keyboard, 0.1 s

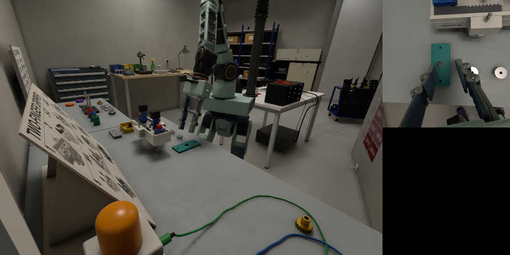R -13 269 663, -26 91 -33, -79 0 61, 40. Base. Camera 349, 0 38 92, 100 -1 0

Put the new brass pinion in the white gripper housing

> d14 s19 q1
